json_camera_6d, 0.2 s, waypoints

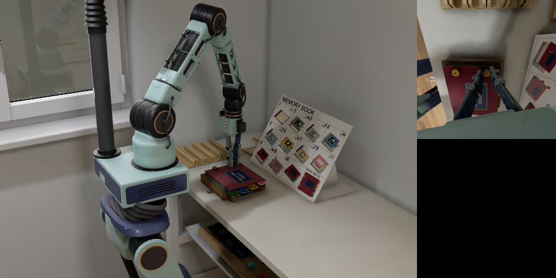R 95 82 2151, 1 93 37, 72 -26 64, 19. Base. Camera 954, -1 -93 -37
{"arm": {"position": [0.095, 0.082, 2.151], "rotation": [-0.694, -0.260, 0.671, 0.720, -0.261, 0.643], "gripper": 0.019}, "base": [0.000, 0.000, 0.000]}

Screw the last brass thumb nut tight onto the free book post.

{"arm": {"position": [0.094, 0.083, 2.150], "rotation": [-0.612, -0.288, 0.736, 0.790, -0.230, 0.568], "gripper": 0.000}, "base": [0.000, 0.000, 0.000]}
